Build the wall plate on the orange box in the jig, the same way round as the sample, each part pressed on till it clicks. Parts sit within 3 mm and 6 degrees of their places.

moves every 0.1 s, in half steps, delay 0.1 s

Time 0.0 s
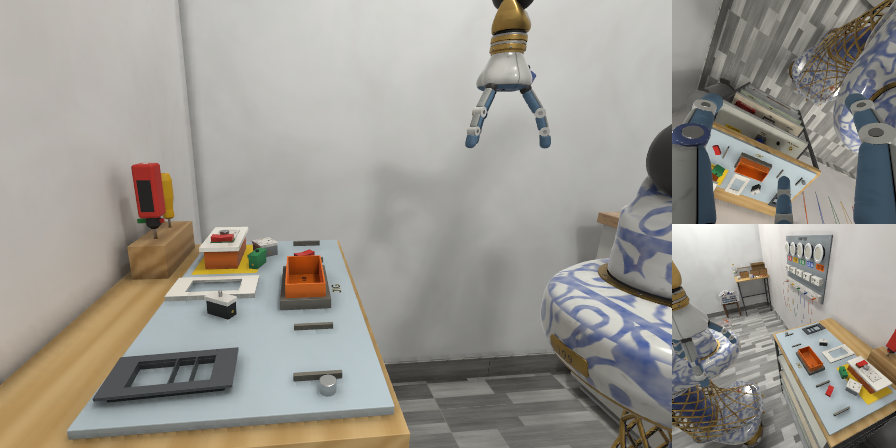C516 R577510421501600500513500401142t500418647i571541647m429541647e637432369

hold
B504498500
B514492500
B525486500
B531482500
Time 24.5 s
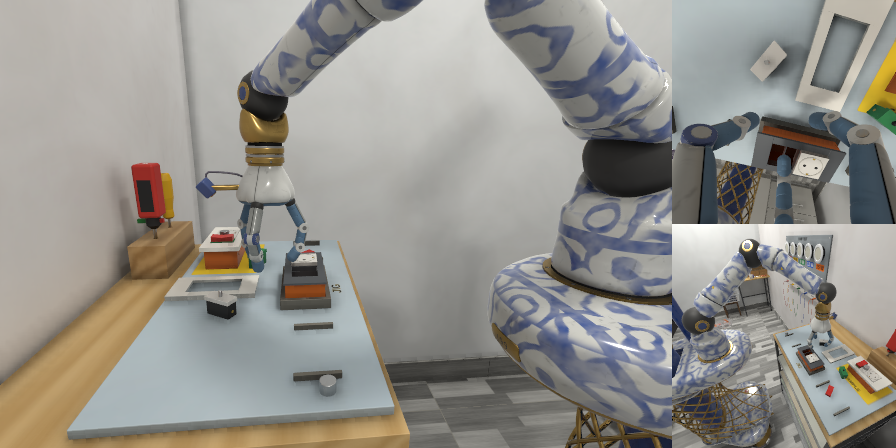C516 R472557385500600497521503598064t500460646i534520647m465520647e532462341

R423520427504540499500
R442518445503524501500
R464514467501510502500
R483512485
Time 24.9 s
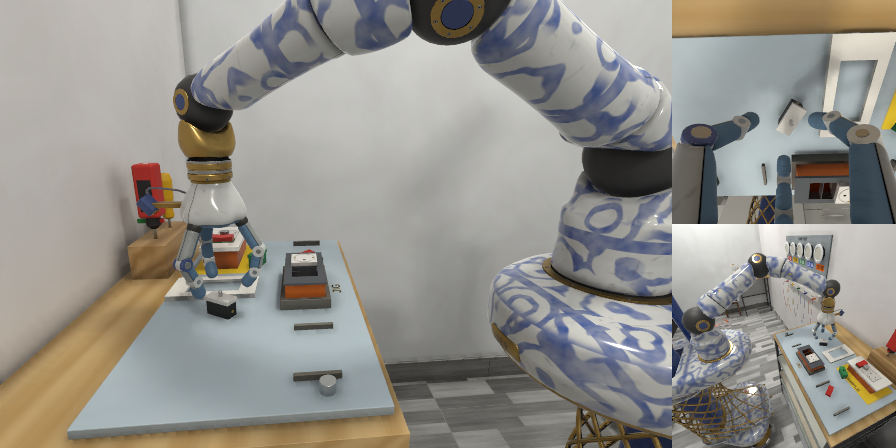C516 R457560371501600501543499590064t500460646i534520647m466520646e526474335

R494510494
R497504499
hold
hold
hold
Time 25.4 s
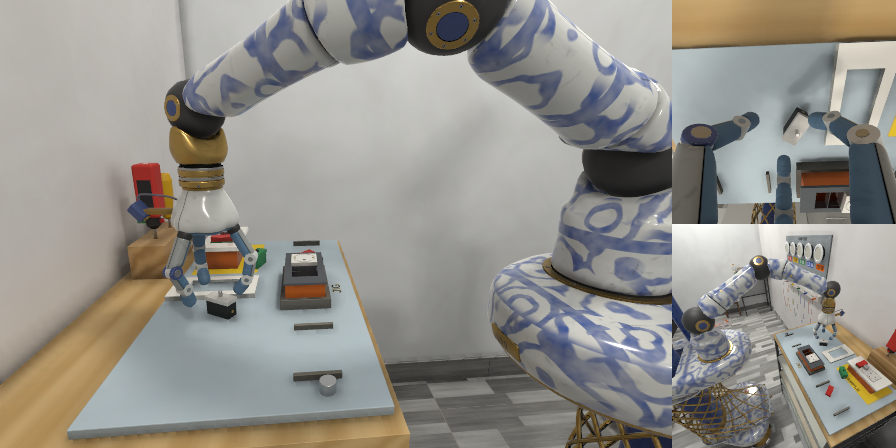C516 R456562370500600501544500590064t500460646i534520647m465520646e525476335

hold
R498504501
R498510501500498500500
R498510501
R498508501
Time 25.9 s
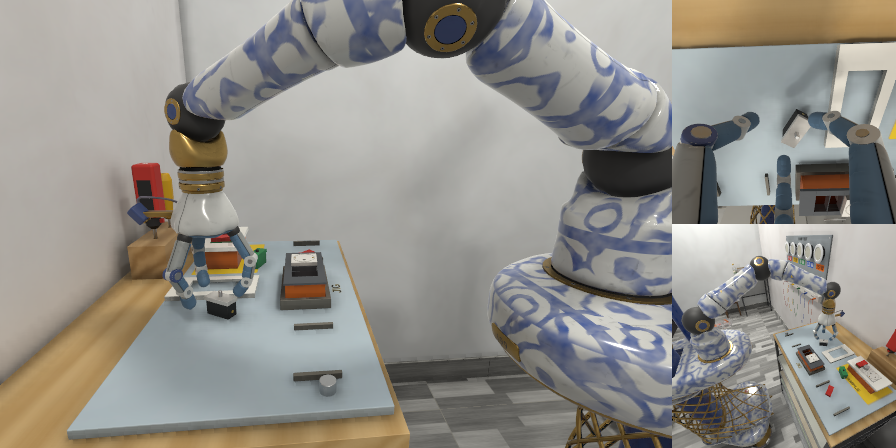C516 R455564370500600501543500590064t500460646i534520647m465520646e525477335

R500512500
R500518500
R502518499
R500514500t500503500i498499500m502499500
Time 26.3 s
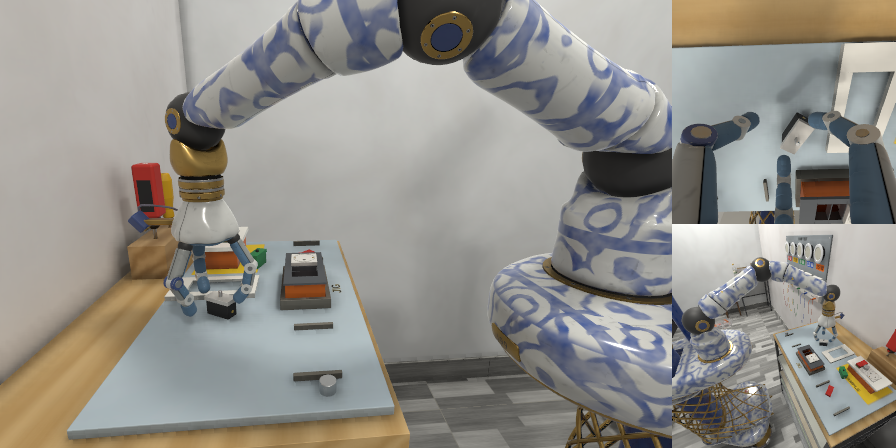C516 R455567370500600501543499590064t500460646i534520647m465520646e524478335

R500510500t500508500i493496500m507496500e497512495
Rt500512500i490494500m510494500
Rt500512500i490494500m510494500
Rt500512500i500501500m499501500
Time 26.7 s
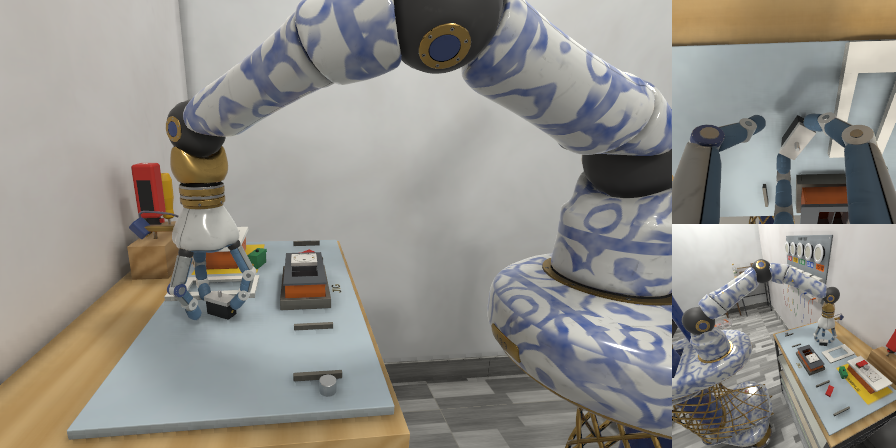C516 R455568370500600501543499590049t500470647i530516647m470516647e524480334

Rt500512500i501502499
Rt500507500i496499499m504500499
Rt500500499i491495498m509496498
Rt500501497i486493496m514493496
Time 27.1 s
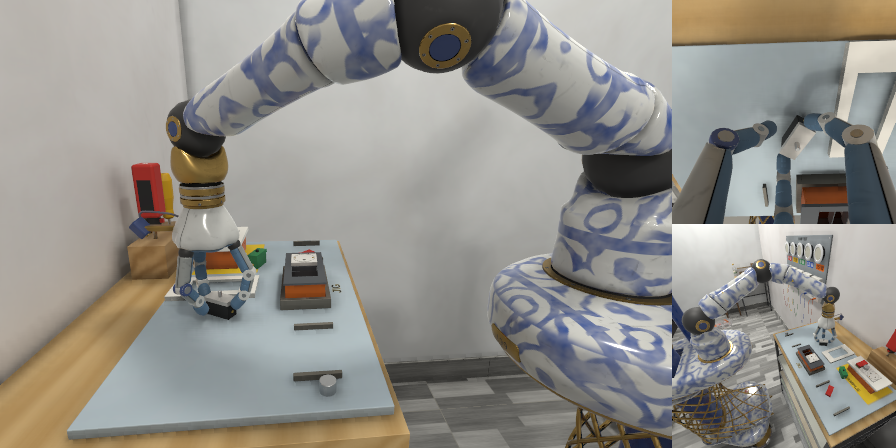C516 R455568370500600501543500590042t500482647i530516647m470517647e524480334

Rt500504496i482491494m517491494
Rt500505497
hold
hold
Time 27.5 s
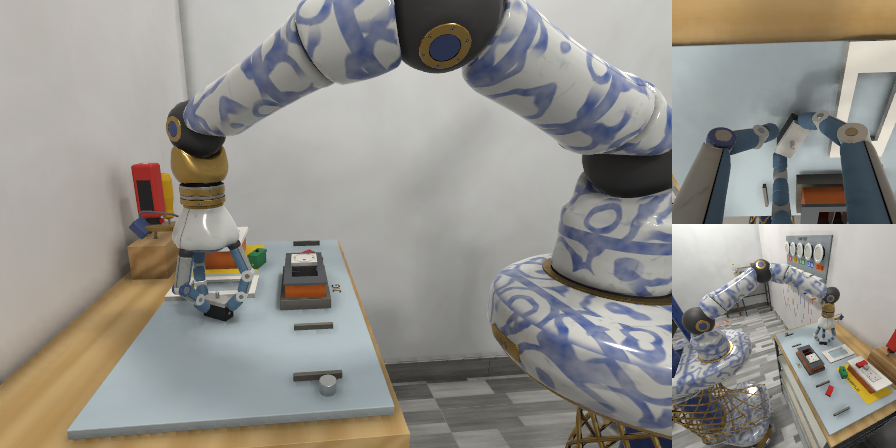C516 R455568370500600500543500590035t500485643i528510646m471510646e524480334

hold
Rm517497495
hold
R504492502
R508482504
R527466518500492500500
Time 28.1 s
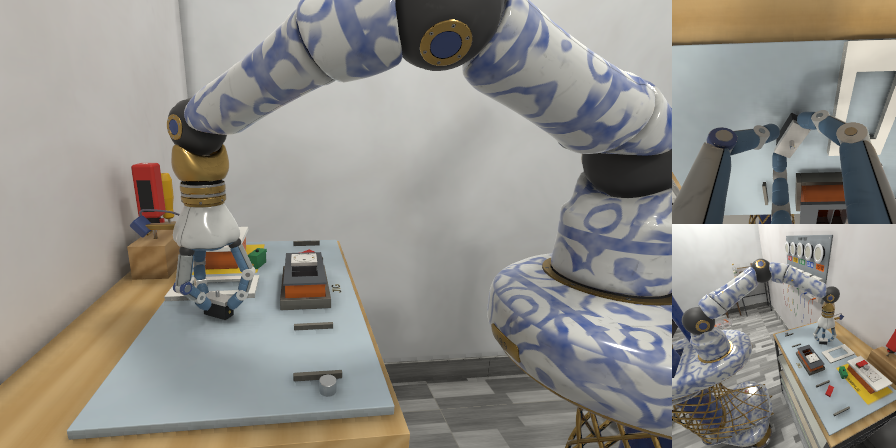C516 R456567371500600500543500590034t500486642i528509646m471510646e524480334

R552452535502484499500
R571446546500472500500
R581448550500460500500
R585448552500452500500
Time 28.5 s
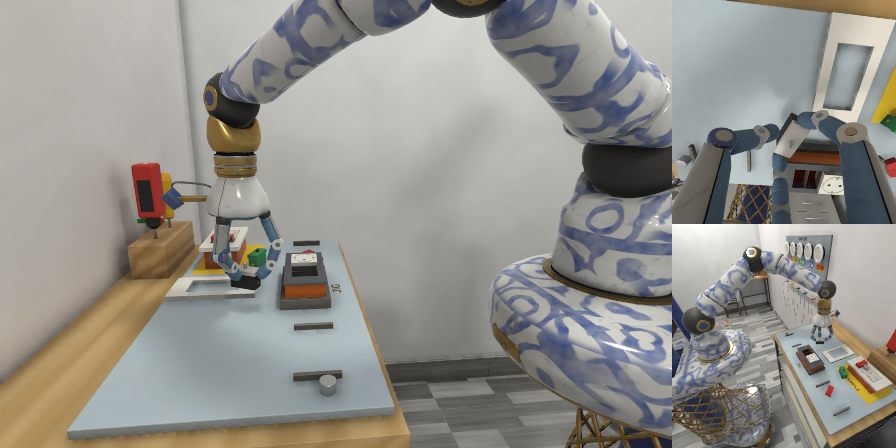C516 R468557378499600500528500596034t500486642i528509646m471510646e530468335

R585450552501452497500
R575464549501460497500e539448520
R561484538501470497500
R541504526501482497500
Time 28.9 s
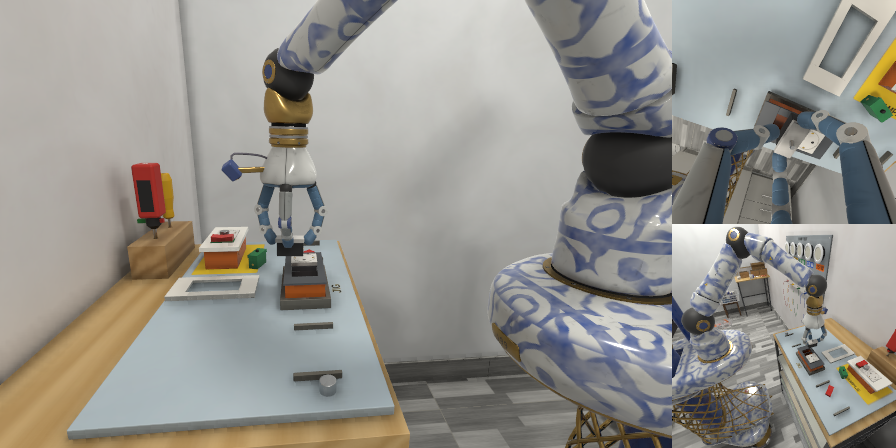C516 R485549388499600500496500600034t500486642i528509646m471510646e540453340

R522518514502492499500
R509524506
R504522502
R501514502
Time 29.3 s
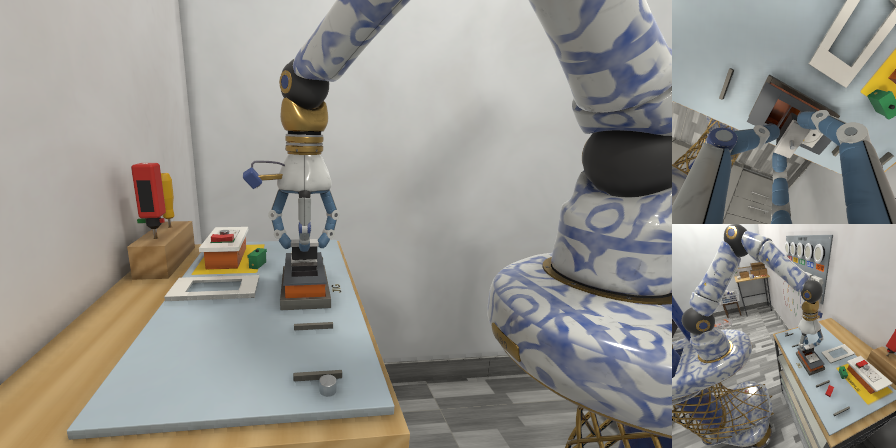C516 R489553391500600500490500600034t500486642i528509646m471510646e541451341

R500504500
hold
hold
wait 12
R498504501503500501500
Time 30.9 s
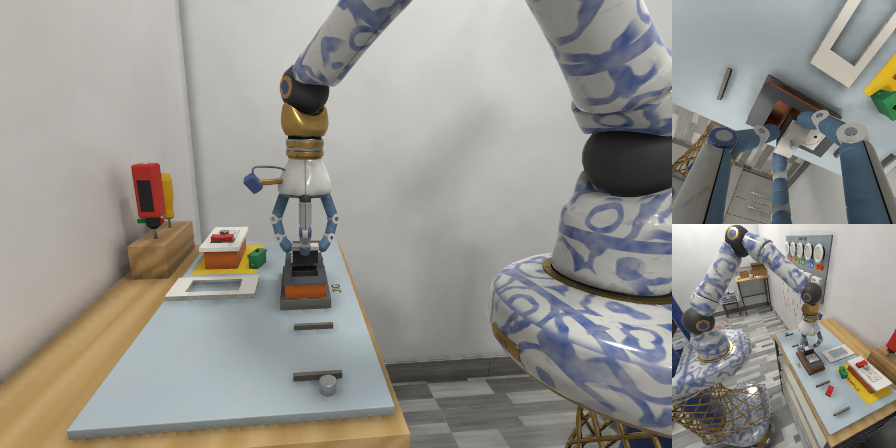C516 R489554391500600500490500600034t500486642i528509646m471510646e541452342

R496508501507502500500
R497512499
R500516500503502501500
R501518502
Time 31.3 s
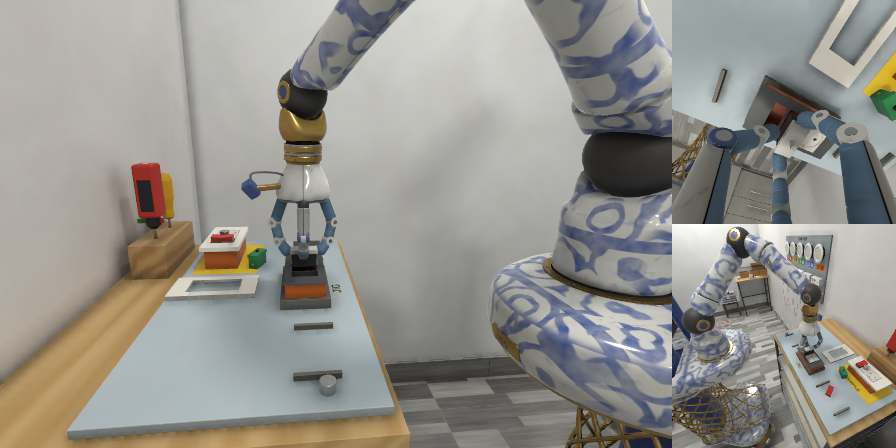C516 R489556391500600503491497600034t500486642i528509646m471510646e540453340

R500516500
R500512500
R500508500
R500506500
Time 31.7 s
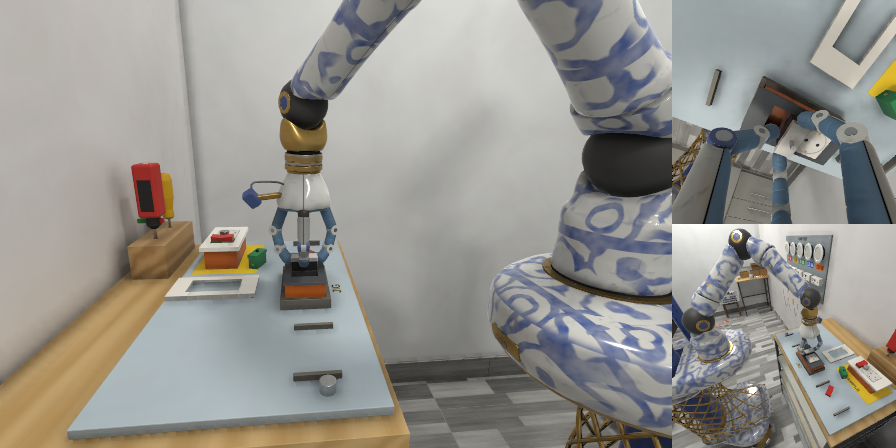C516 R489559391499600504492496600034t500486642i528509646m471510646e539454340

hold
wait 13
Ri485495495m515495495
R502500499t500495502i490498497m511497497
Rt500484504i499504500m502503500
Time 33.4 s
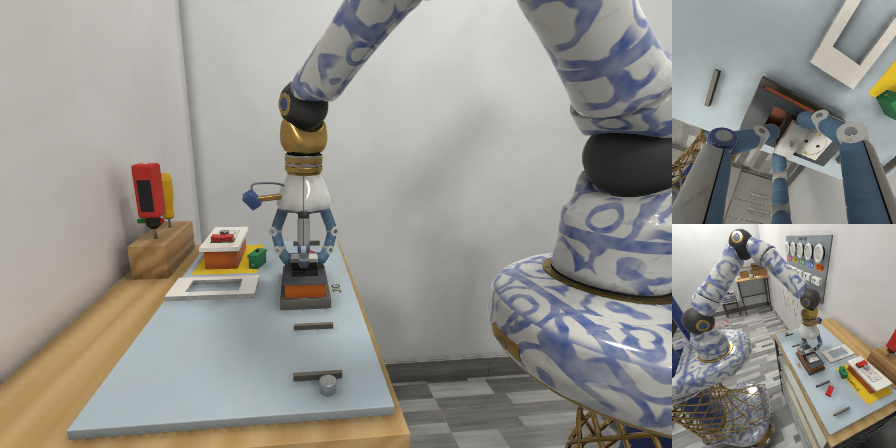C516 R489560391499600504492496600034t500486642i528508646m471510646e538455340

Rt500477504i506509501m495508501
R500500500t500480502i507509501m493509501
R498498501i507509500m493509500
R500494500t500496500i502506500m497506500
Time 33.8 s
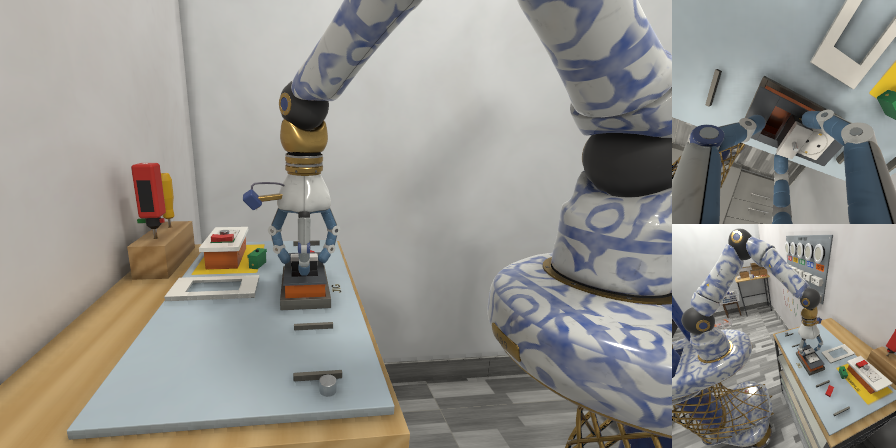C516 R489560391499600504492496600056t500464647i533515647m467515646e539455340

R500492500t500504500i495501500m504500500
R500484500t500510500i489495500m510495500
R500476500t500512500i490494500m510494500
R500478500494500499500t500511500i490494500m510494500
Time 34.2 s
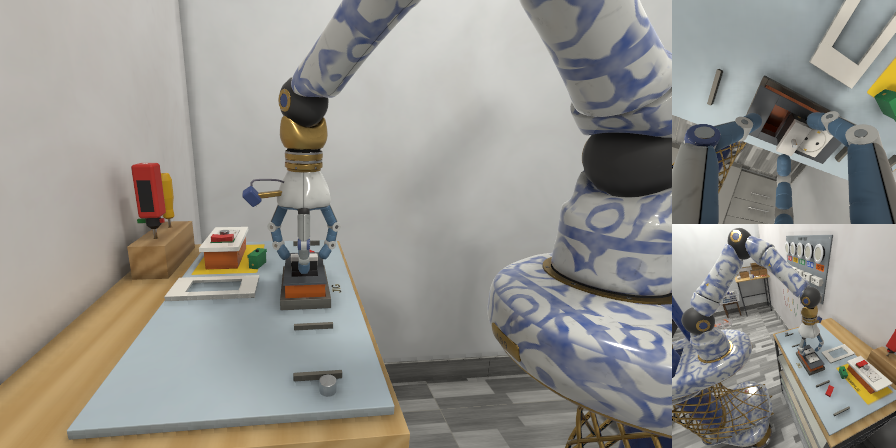C516 R489558391500600504492496600056t500465647i531518647m468518646e539454340

R501488502490498499500t500503499i497498499m503498499
R501496502489498498500t500506498i492495497m508496497
R502498499486498497500t500502500i497499500m503498500
R500500500487498499500t500503500i497498500m503498500
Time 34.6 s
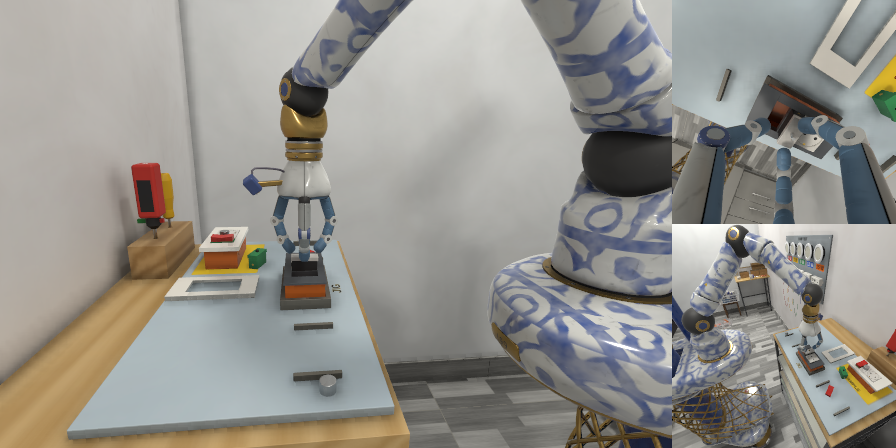C516 R489554391500600498491502600036t500474646i522513646m477513645e540452343

R501502502492498498500t500505498i493496497m506496498
R502506499t500499500i501500500m499501500
R500510500t500502499i497498499m503498499
R500514500t500497502i504502502m497502502
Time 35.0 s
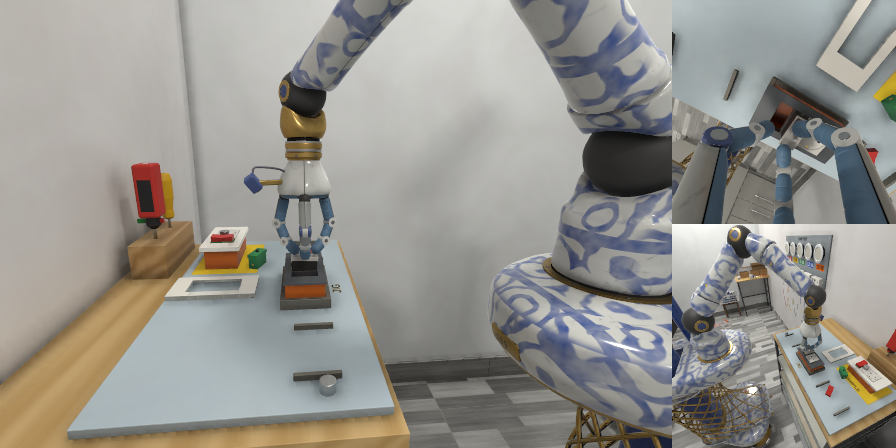C516 R489555391502600492489508599025t500479645i517510644m482510644e538453346

R500516500t500501500i498499500m502499500
R502518499t500505499i493497498m507497498
R500520500t500499501i504503502m497502502
R500518500i506505503
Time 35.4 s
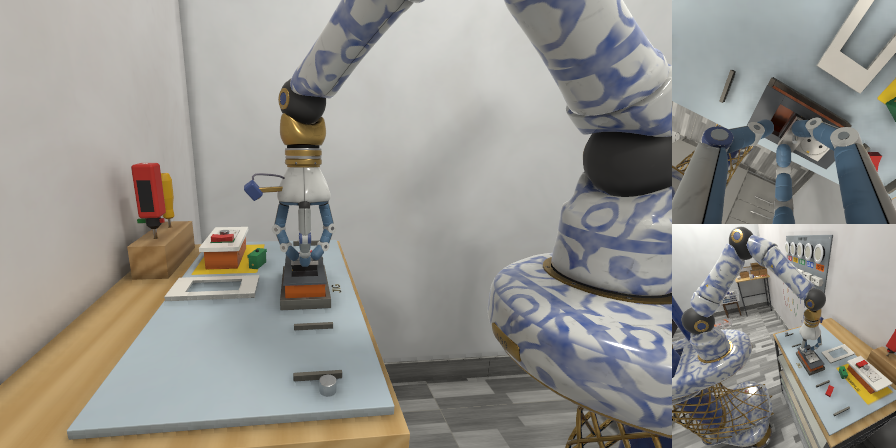C516 R489558391502600492489508599023t500479645i516508644m483509644e537454346

R500522500i509507504m492505504
R500522500i510507505m491506504
R500520500t500499500i511507505m490506505
Ri512507505m489506505
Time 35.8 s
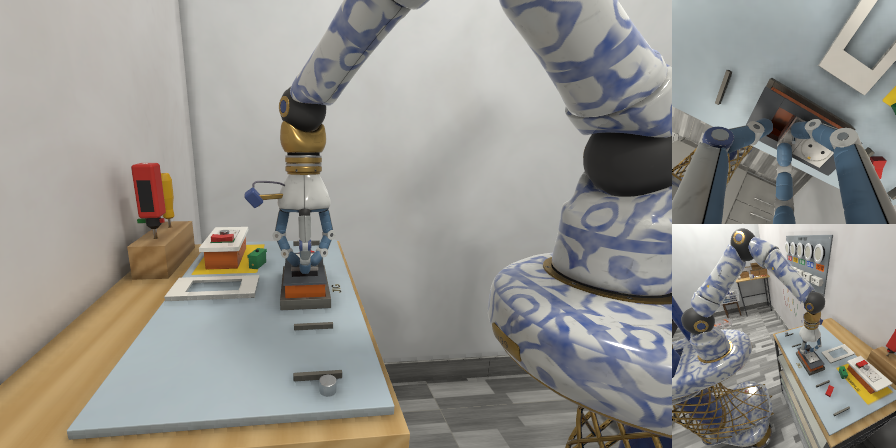C516 R489560391502600492489508599023t500477647i515509644m485509644e536455346

R501514502497500499500i513508506m487507506
Ri514508506m486507506
Ri515509506m485508506
R500512500i516510507m483509507
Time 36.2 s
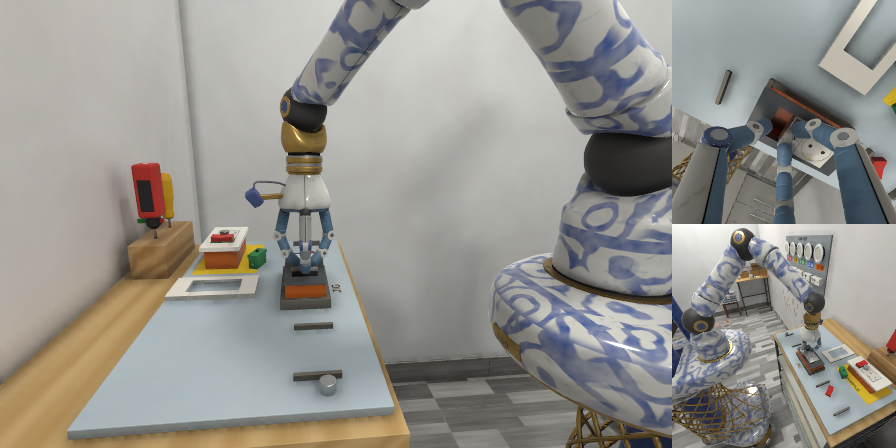C516 R489560391501600491489509599024t500476647i516509644m485509644e536455347

R500496500i517510507m482509507e500502493
R499478503499498498500t500498500i520512506m479511506
R492474513500490500500t500492500i522512502m477512502
R482474527502476499500t500487500i511506498m489506498
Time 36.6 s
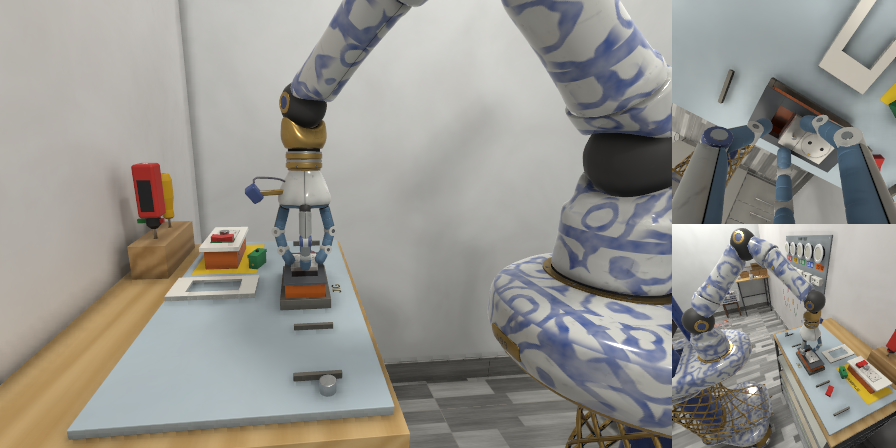C516 R489558391502600491489509599045t500476647i529517650m471517650e537454346

R466486546503454501500t500487500i502501497m498501497
R454498561504434502500i496498497m504498497
R454504564505426504500
R456504560505426504500i498498499
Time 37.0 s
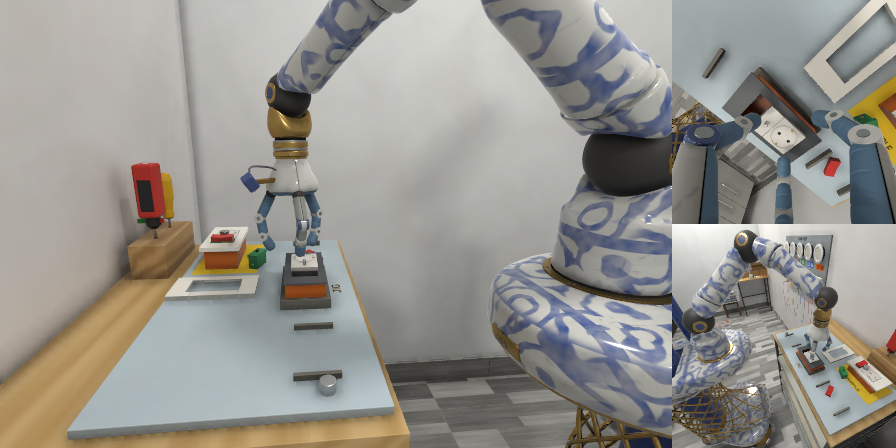C516 R482555400504600494457507590067t500461647i537522648m463521647e533457353

R456504560505426504500
R457506562503426505500
R455512563502430506500e478536553
R458518559502438506500
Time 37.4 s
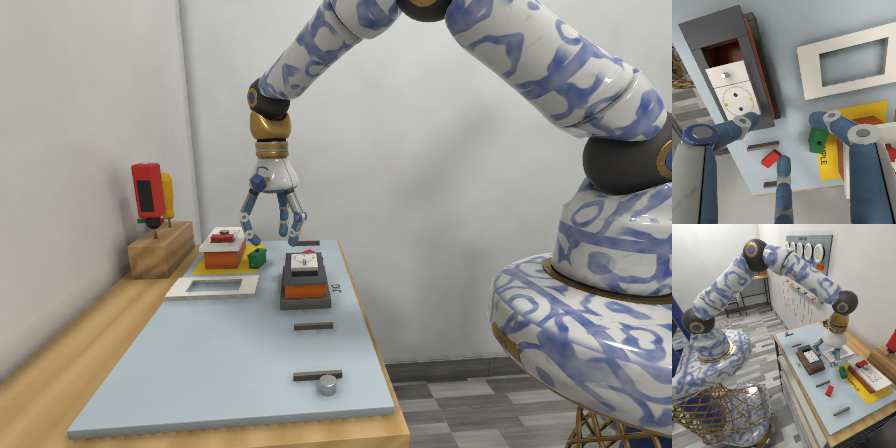C516 R473556414503600498416504554065t500460647i535520647m465520646e528463366

R468522543502460503500
R484522523501484502500
R494520509
R498514504
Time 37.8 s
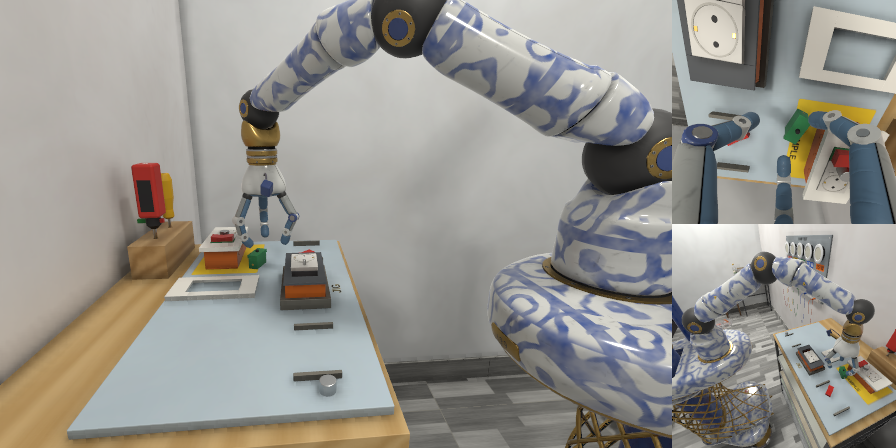C516 R466560423502600499403502525064t500460647i535520647m465520646e523471374

R500508500
R500502500501500502500
R500500500
hold
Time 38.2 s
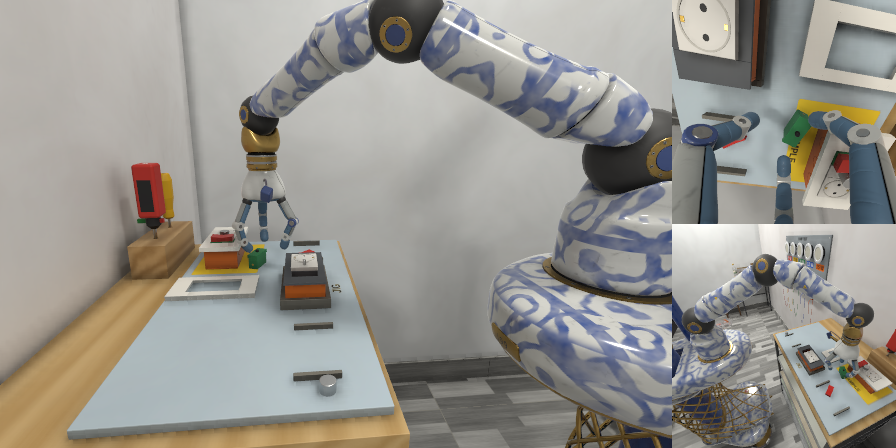C516 R465562424501600500403501525064t500460647i535520647m465520646e523472375

hold
R500504500
R498510501501498502500
R498510501
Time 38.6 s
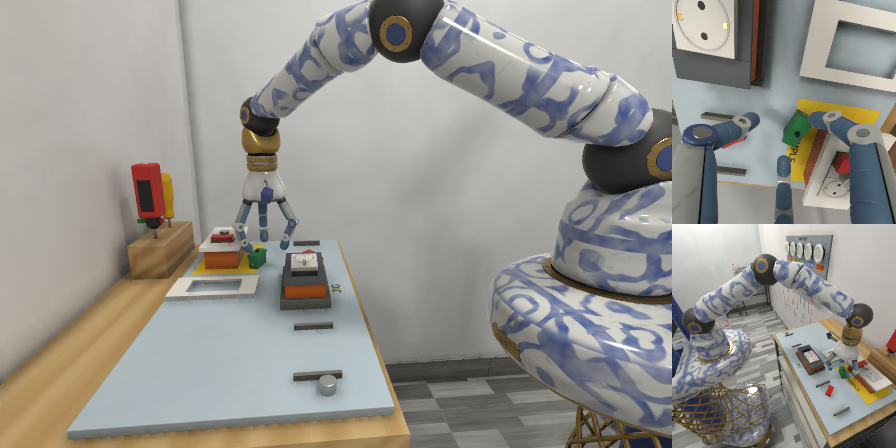C516 R465563424501600500403501525064t500460647i535520647m465520646e523472375

R498508501
R498512501
R500518500
R500518500
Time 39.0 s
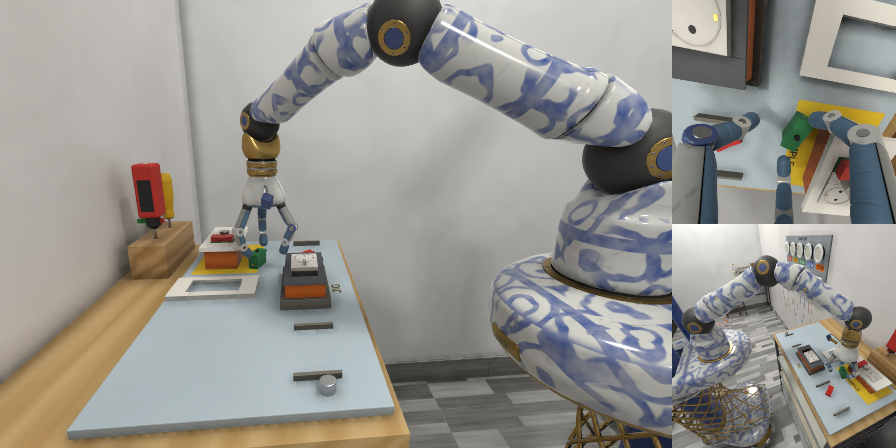C516 R465566424500600500403500524064t500460647i535520647m465520646e522473375

R500514500t500503500i497499500m502499500
R500508500t500509500i493496500m507496500
Rt500512500i490494500m510494500
Rt500512500i490494500m510494500
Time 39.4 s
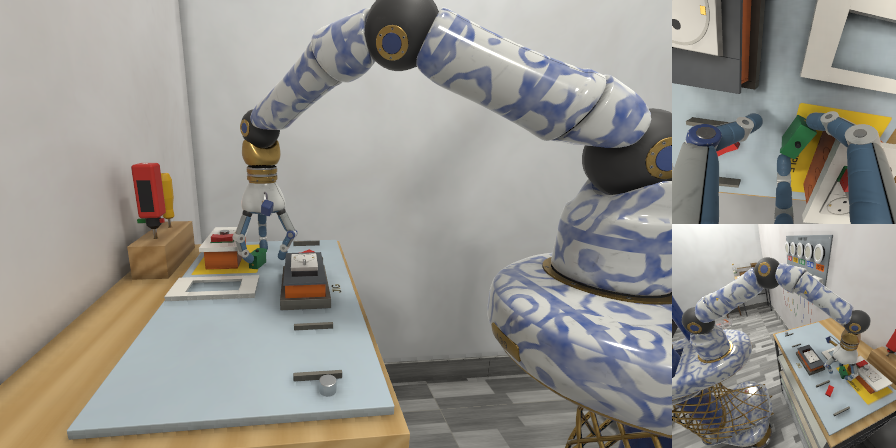C516 R465568424500600500403500524055t500466647i531518647m468518647e522474375

R501500502t500512500i500501500m500501500
Rt500512500
Rt500501499i494499498m505499498
Rt500500498i489494497m510495497
